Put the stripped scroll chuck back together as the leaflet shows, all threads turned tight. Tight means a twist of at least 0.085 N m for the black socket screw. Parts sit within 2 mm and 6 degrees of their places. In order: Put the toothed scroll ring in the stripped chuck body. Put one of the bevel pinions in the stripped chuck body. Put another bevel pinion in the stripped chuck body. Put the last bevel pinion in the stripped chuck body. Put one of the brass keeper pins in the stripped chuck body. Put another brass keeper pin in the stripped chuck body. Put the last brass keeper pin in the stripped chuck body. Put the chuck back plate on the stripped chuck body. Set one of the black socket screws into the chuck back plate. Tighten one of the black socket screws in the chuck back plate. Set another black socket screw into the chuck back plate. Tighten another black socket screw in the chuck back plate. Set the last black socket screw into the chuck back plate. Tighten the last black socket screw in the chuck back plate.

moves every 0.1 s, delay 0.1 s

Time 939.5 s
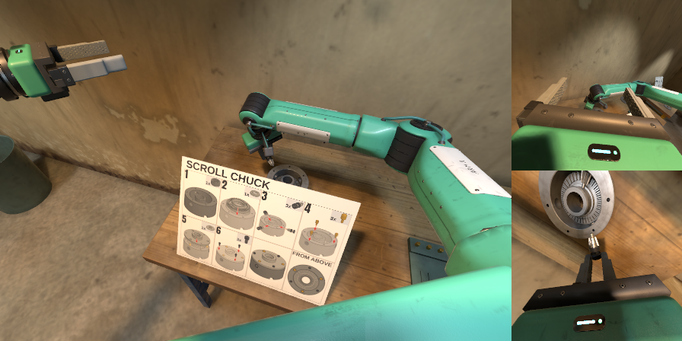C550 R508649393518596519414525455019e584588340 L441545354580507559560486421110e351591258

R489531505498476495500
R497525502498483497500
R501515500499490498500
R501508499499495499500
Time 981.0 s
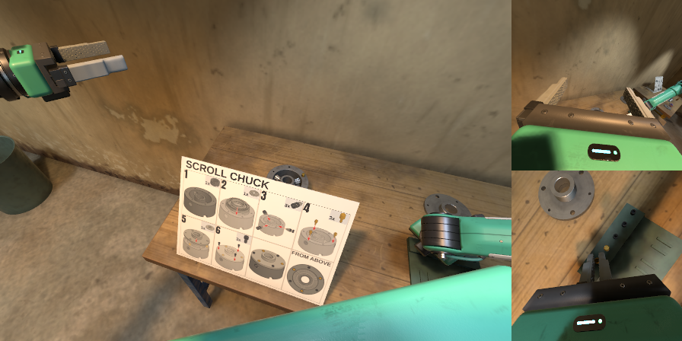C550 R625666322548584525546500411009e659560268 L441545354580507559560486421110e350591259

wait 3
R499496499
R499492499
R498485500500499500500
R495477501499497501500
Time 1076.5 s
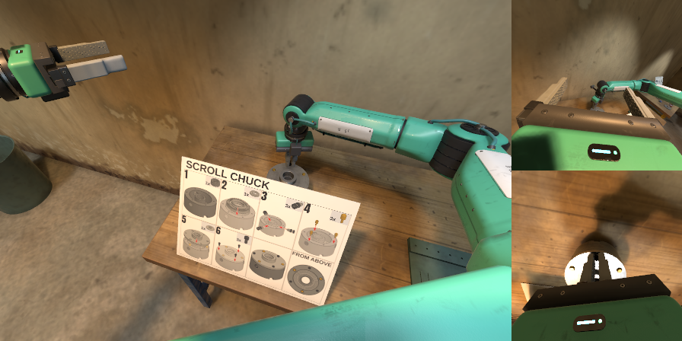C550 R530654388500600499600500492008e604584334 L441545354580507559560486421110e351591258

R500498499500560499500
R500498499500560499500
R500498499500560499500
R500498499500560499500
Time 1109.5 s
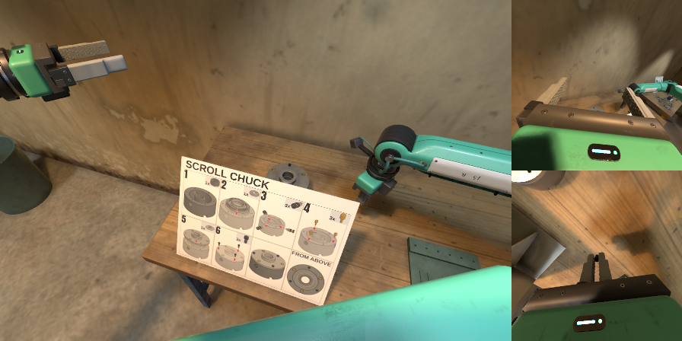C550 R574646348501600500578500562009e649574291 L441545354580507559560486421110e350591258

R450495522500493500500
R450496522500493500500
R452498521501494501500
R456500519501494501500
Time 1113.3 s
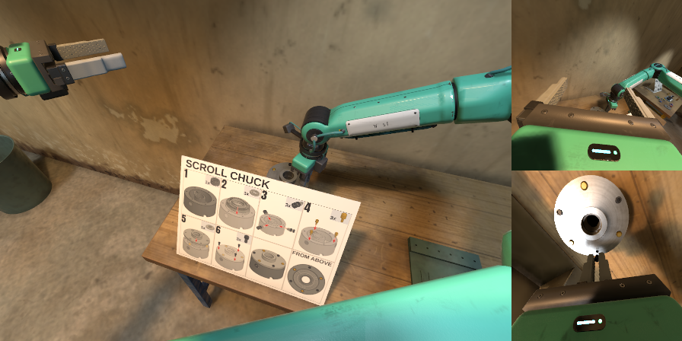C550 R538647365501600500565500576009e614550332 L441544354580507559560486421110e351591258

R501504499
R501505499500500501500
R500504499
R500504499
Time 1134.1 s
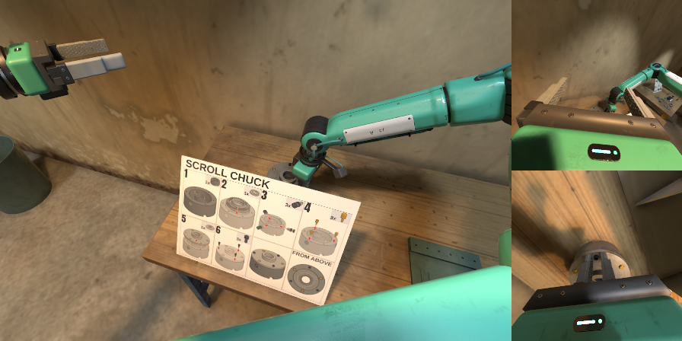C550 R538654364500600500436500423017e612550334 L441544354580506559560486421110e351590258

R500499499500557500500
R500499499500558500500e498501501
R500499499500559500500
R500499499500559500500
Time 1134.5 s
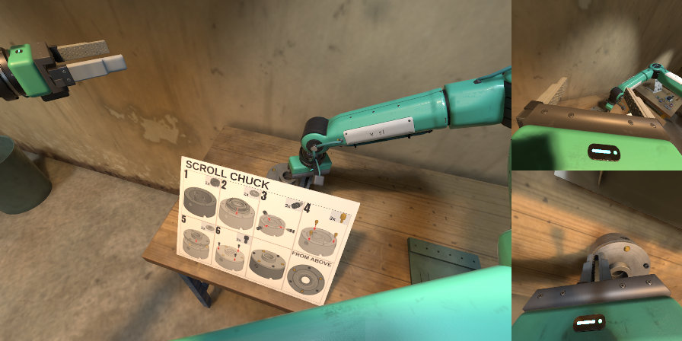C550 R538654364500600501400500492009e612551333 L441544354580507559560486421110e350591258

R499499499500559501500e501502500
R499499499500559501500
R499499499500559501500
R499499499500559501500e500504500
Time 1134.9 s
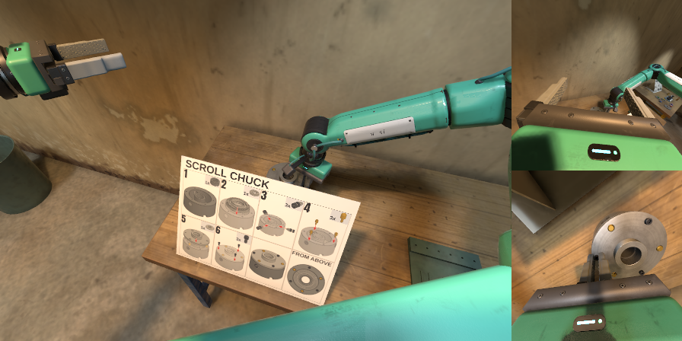C550 R538654364500600501430499571009e613552333 L441544354580507559560486421110e350591258

R499499499500559501500
R499499499500559500500
R499499499500559501500e500503500
R499499499500559501500
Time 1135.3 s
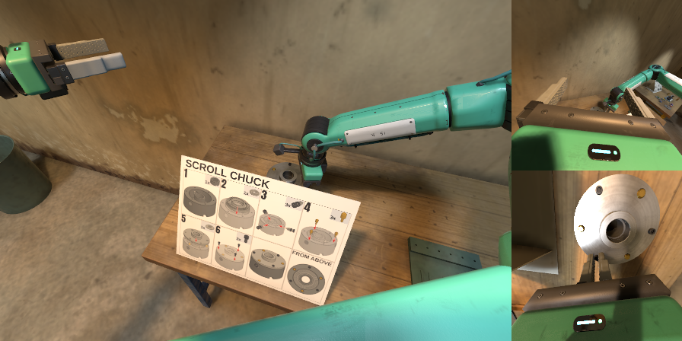C550 R538654364500600501498499600009e614553333 L441544354580507559560486421110e350590258

R499499499500559501500
R499499500500559501500e498504501
R499499500500559501500
R499499500500559501500
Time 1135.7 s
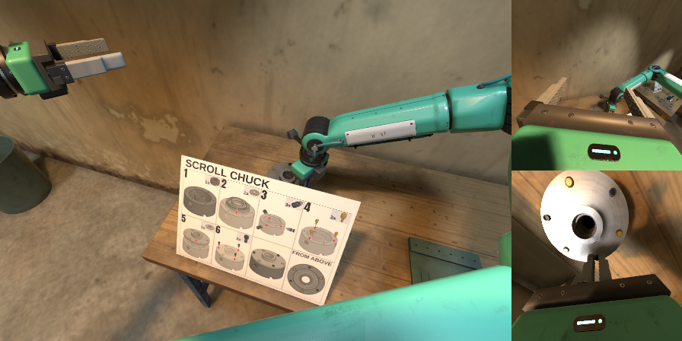C550 R538653364500600501582500558009e614554332 L441544354580507559560486421110e350590258

R499498500500559501500e500504500
R499498500500559501500
R499498500500559500500
R499498500500559500500e500503501
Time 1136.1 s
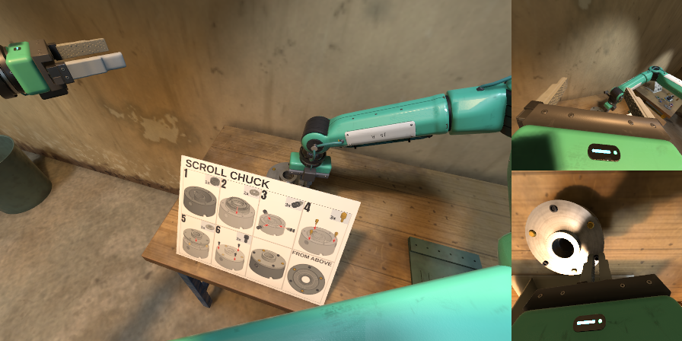C550 R538654364500600501597501475009e615556332 L441544354580507559560486421110e350590258

R500498500500559501500
R500498500500559501500e500503500
R500498500500559501500
R500498500500555500500
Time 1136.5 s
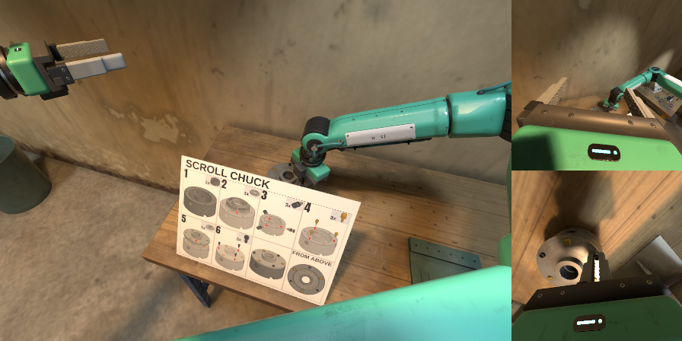C550 R538654364500600501543501410009e616557331 L441544354580507559560486421110e350590258

R500498500500535500500
R500498499500513500500
hold
hold
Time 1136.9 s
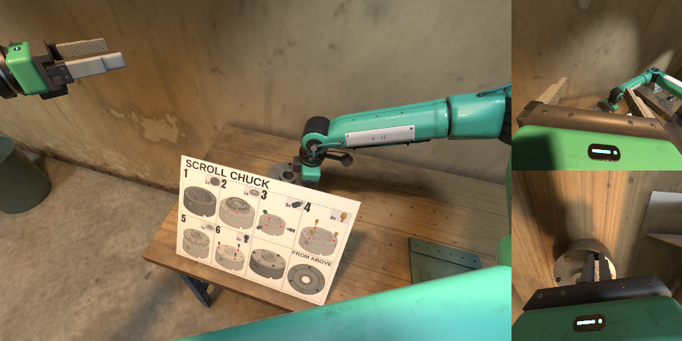C550 R538654364500600501491501400009e616559331 L441544354580507559560486421110e350590258

R500498499500492500510e497498502
R500498499500482500508
R500498499500465500500
R500499499500450500500e498495502
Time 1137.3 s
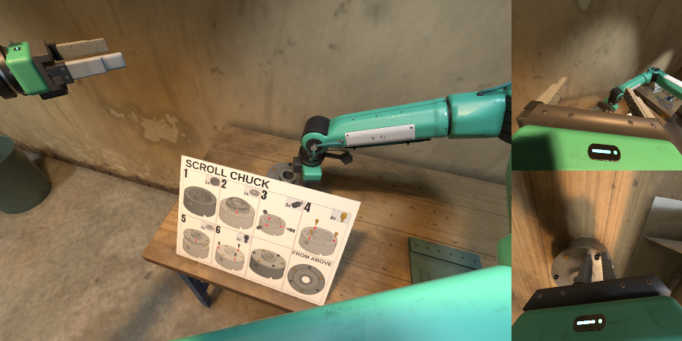C550 R538653364500600501504501400017e616558331 L441544354580507559560486421110e350590258

R500500499500443500500
R500499499501441500500
R501500499501440500500e498497502
R501499499500441500500
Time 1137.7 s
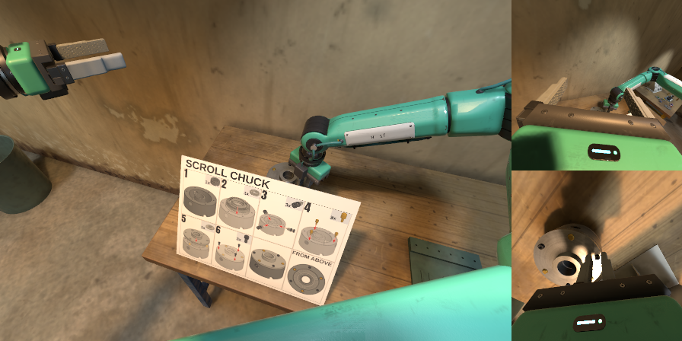C550 R538654364500600501574501432017e616557332 L441544354580507559560486421110e351590258

R500499499500441500500
R500500499501441500500e496496502
R501499499501441500500
R501498499500441500500
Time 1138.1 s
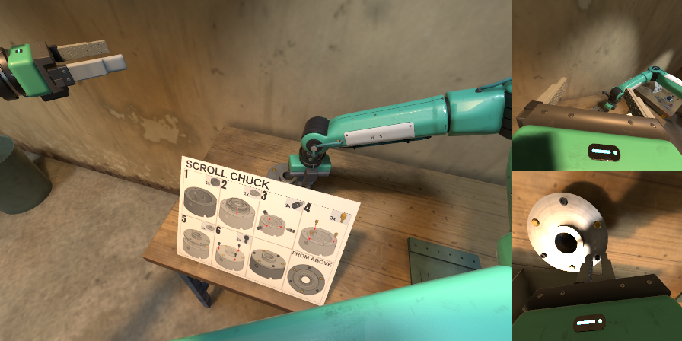C550 R538654364499600501599501513017e615555332 L441545354580507559560486421110e350591258

R501499499500441500500e497497502
R500500499501441500500
R500499499501441500500
R501500499500441500500e496499502
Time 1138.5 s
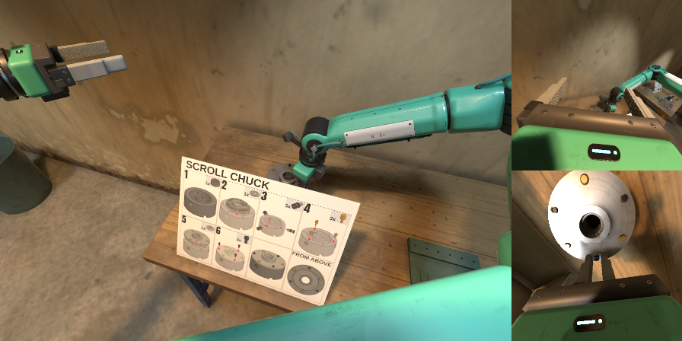C550 R538655364499600501554499584017e614554333 L441545354580506559560486421110e350591258

R501499499500441500500
R500499499501441500500e496498502
R500498499501442500500
R500499499500441500500e497496502
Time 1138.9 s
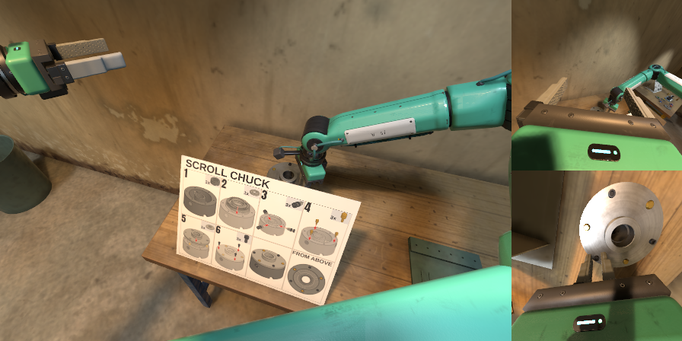C550 R538653364499600501470499596017e614552333 L441544354580507559560486421110e351590258

R500499499500441500500
R500499499501441500500
R501500499501441500500e496498502
R501499499500441499500
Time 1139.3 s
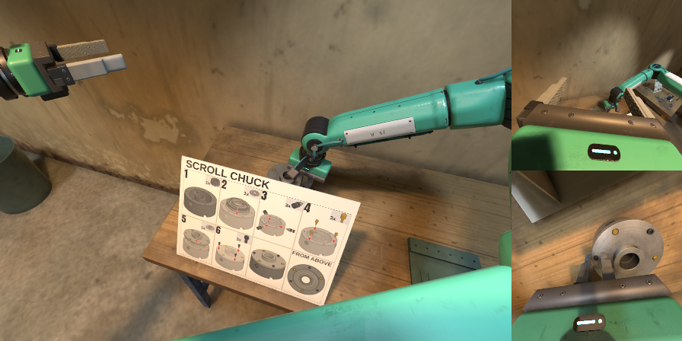C550 R538654364499600501408499539017e613552333 L441545354580507559560486421110e351591258

R500499499500441499500
R500499499500441500500e496499502
R501499499501441500500
R500499499501445500500
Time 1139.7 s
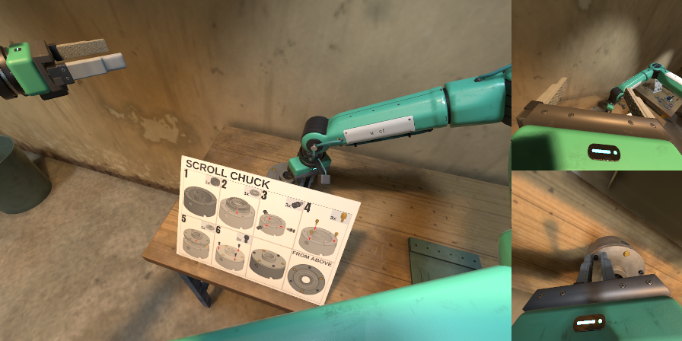C550 R538654364500600501411500455017e612550333 L441544354580506559560486421110e351590258

R500499499500465500500
hold
hold
hold
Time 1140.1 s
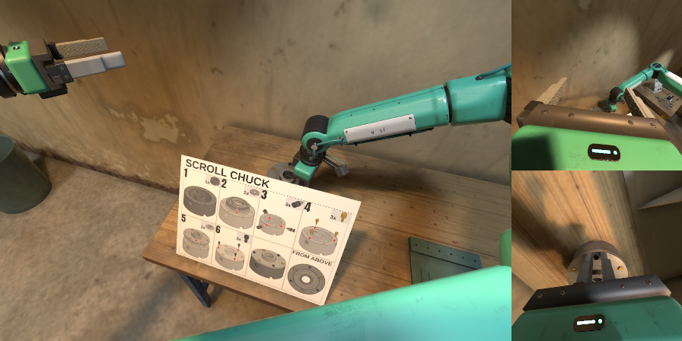C550 R538653364499600501446500416017e612550333 L441544354580507559560486421110e350590258

R501499499500508500483
R501499499500518500500e496499502
R500500498500535500500
R500500498500550500500
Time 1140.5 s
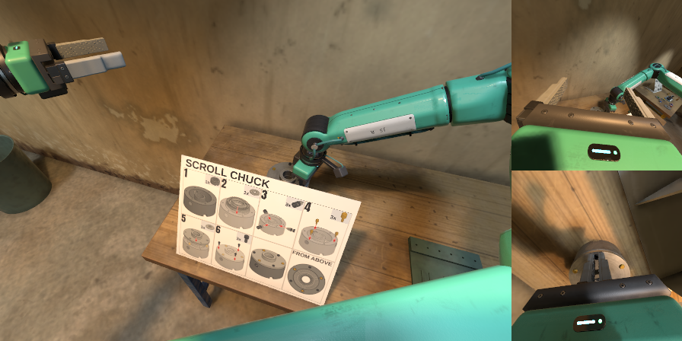C550 R538653364499600501436500423008e612549333 L441544354580507559560486421110e350590258

R500500498500558500500e499503501
R500500498499559501500
R500500498499559501500
R500500498499559500500e501504500
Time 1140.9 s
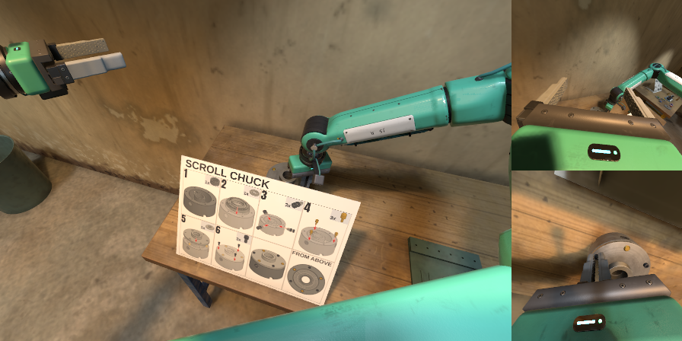C550 R538653364500600501400500492008e613550333 L441544354580507559560486421110e350590258

R499500498500559500500
R499500498500560500500e499501501
R499500498500560501500
R498500498500559501500
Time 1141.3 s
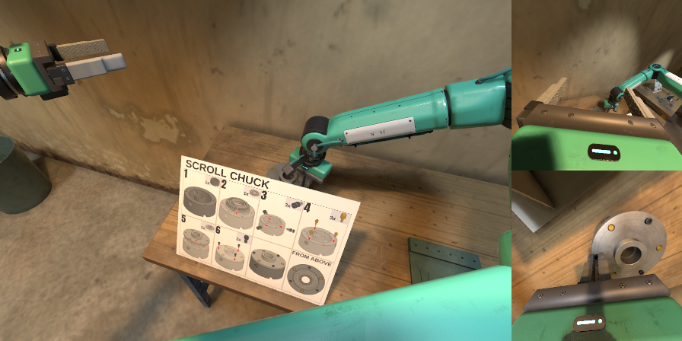C550 R538654364500600501429499571008e613552333 L441544354580507559560486421110e350591258

R498499499500559501500e500505500
R498499499500559501500
R498499499500559501500e500504500
R498499499500559501500
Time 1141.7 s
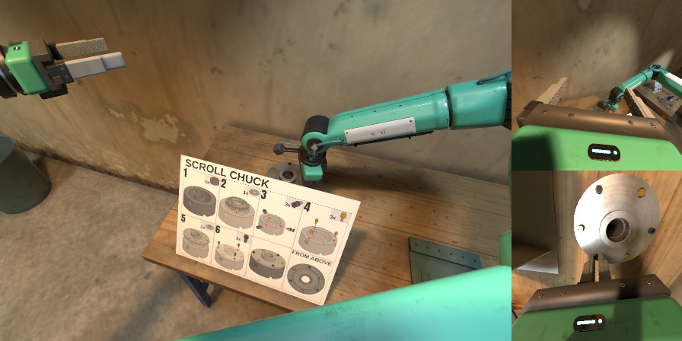C550 R538653364500600501509499600008e614552333 L441544354580507559560486421110e350590259

R498499500500559501500e499502501
R498499500500559501500
R498499500500559501500
R499499500500559501500e499506500
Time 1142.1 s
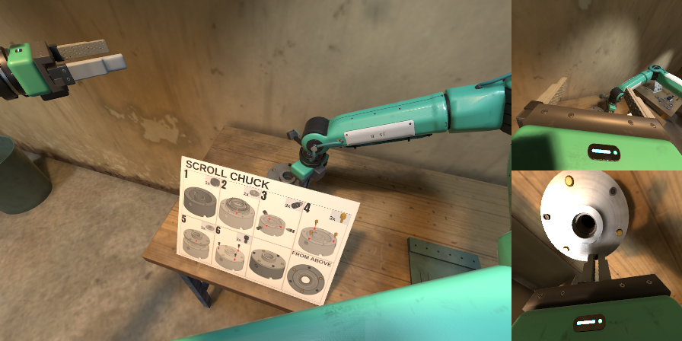C550 R538654364500600500582500558008e614555333 L441545354580507559560486421110e350591258

R499499501500560501500
R499499501500560500500
R499499501500559500500e499503501
R500499501501559500500
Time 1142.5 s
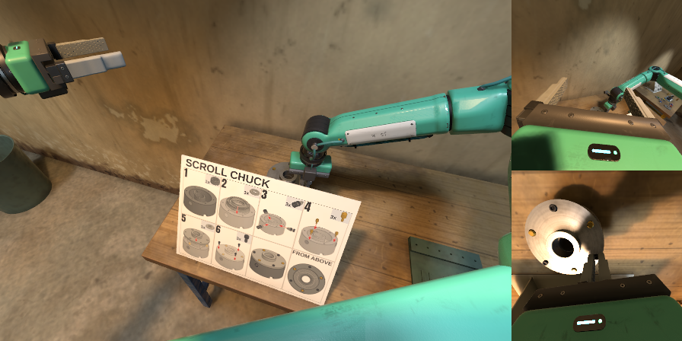C550 R538653364500600500597500475008e615556332 L441544354580506559560486421110e351590259

R500499501501559500500
R500499500500560500500e500505500
R500499500500560500500
R500499500500555500500e500504500
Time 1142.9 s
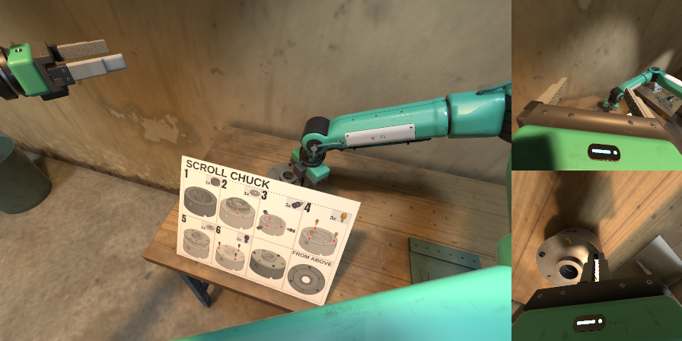C550 R538654364500600501553501415008e616558332 L441544354580506559560486421110e351591258

R500499500500535500500
hold
hold
hold
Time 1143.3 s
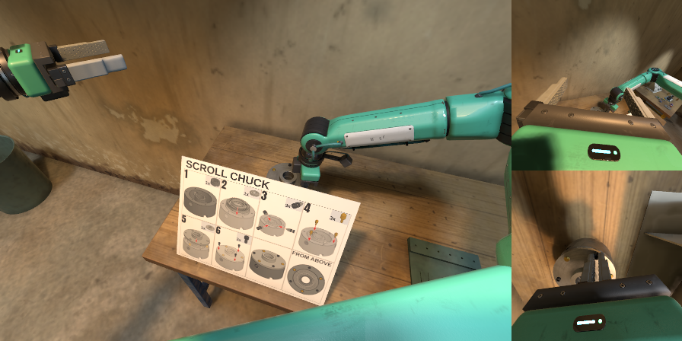C550 R538654364500600501492501400008e616559331 L441545354580507559560486421110e350591258

R501499499500492500510
R501499499500482500500
R501499499500465500500e498496502
R500499499501450500500
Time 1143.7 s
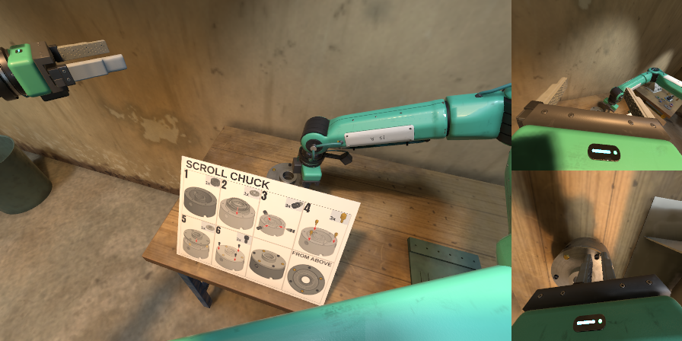C550 R538654364500600501504501400018e616559331 L441545354580507559560486421110e351591258

R500499499501443500500e497496502
R500499499500441500500
R500500499500441500500e496495502
R500500498500441500500
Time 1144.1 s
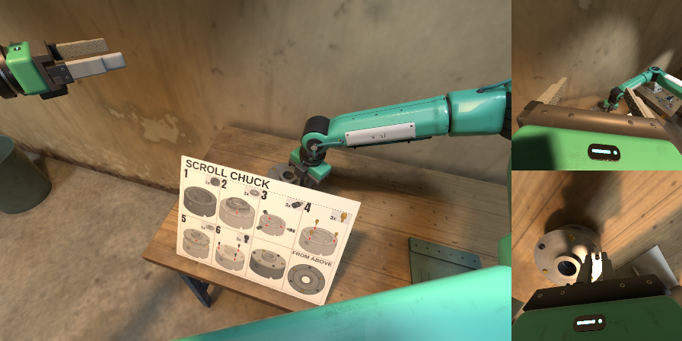C550 R538654364500600501574501433018e616557332 L441544354580506559560486421110e351590258

R500499499501441500500
R501499499501441500500e498497501
R501499499500441500500
R500499499500441500500
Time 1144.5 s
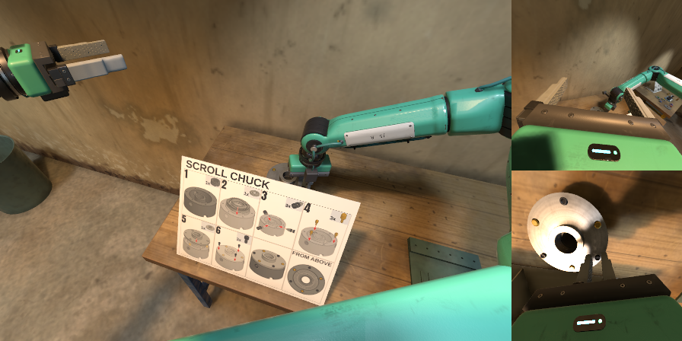C550 R538654364500600501600500502018e615555332 L441545354580507559560486421110e351591258

R500500499500441500500e497496502
R501499499501441500500
R501499500501442500500
R500499499500442500500e496499502
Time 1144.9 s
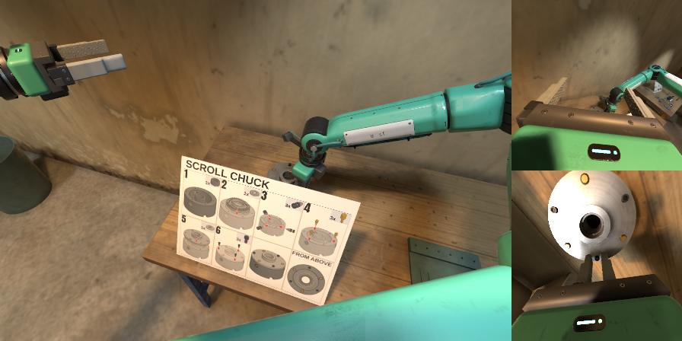C550 R538654364500600501554499584018e614554333 L441545354580507559560486421110e351591258

R500499499500441500500
R500499499500441500500e497498502
R501499499500441500500
R501500499501441500500e496496502
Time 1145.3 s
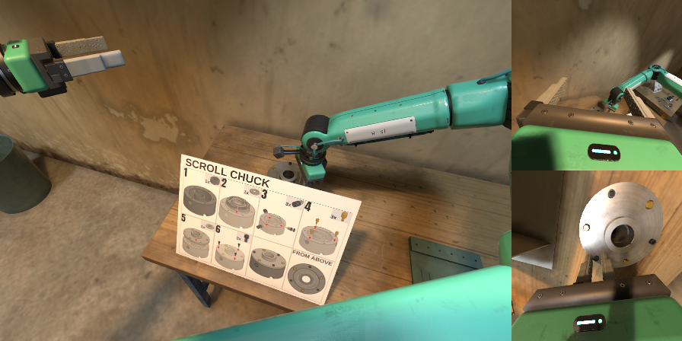C550 R538653364500600501471499596018e614552333 L441544354580506559560486421110e351590258

R500500499501441500500
R499499499500441500500
R500499499500441500500e497496502
R501500499500441500500
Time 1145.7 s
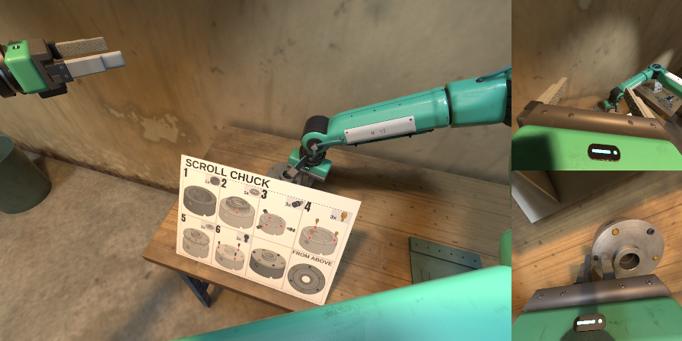C550 R538653364499600501408499539018e613551333 L441543354580506559560486421110e351590258

R501499499501441500500
R501500499501441500500
R500499500501441500500e496497502
R500499499500445500500
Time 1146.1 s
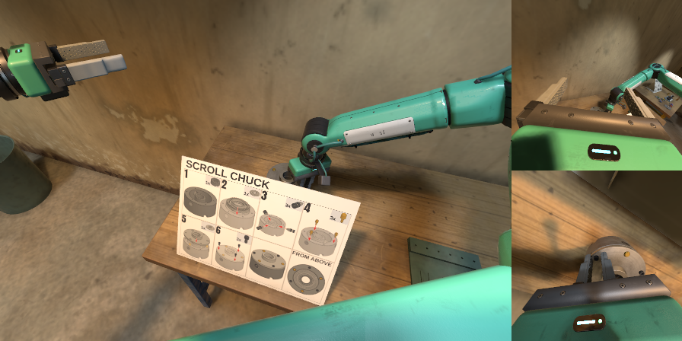C550 R538654364499600501411500455018e613551333 L441545354580507559560486421110e351591258

R500498499500465500500
hold
hold
hold
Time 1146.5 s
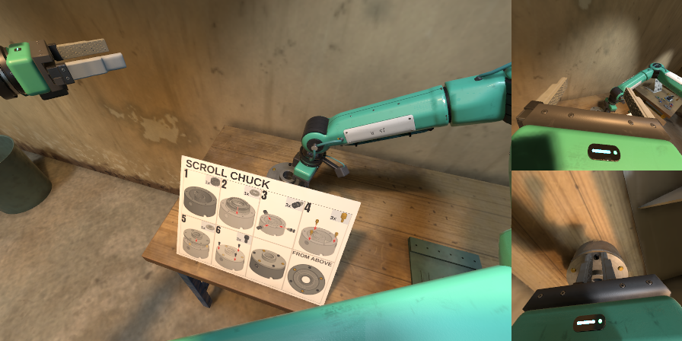C550 R538654364499600501446500416018e612550334 L441544354580506559560486421110e351590258

R500500499500508500482
R500500499500518500500
R501499499500535500500
R500499498500550500500e498500501
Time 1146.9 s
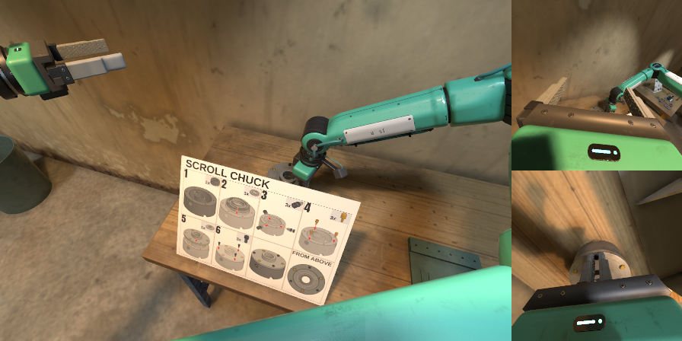C550 R538654364499600501439500421009e612550334 L441544354580507559560486421110e350590258

R500499498500557500500
R500499498499559500500
R500499498499559500500
R500499498499559501500e498502501
